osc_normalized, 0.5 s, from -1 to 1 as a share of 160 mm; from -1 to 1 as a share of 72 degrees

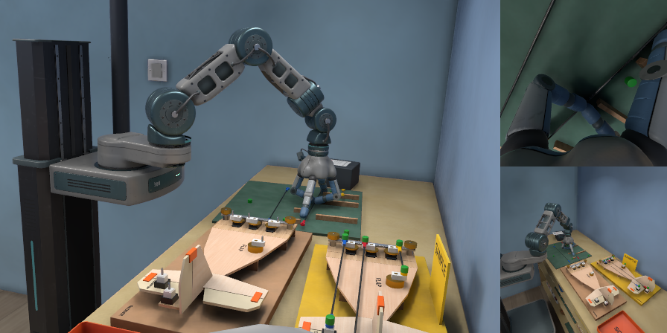R 551 237 801, 1 -1 -100, 100 0 1, 0, tips 0 -7 128, 128 0 134, 0 8 128, -126 0 136. Base. Camera 848 -1126 1254, -34 91 -24, 93 35 4

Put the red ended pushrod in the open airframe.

[-0.001, 0.003, 0.215, 0.000, 0.000, 0.000, 1.00, 0.000, 0.000, 0.000, -0.055, 0.000, 0.045, 0.000, 0.000, 0.000, 0.057, 0.000, 0.045, 0.000, 0.000, 0.000]
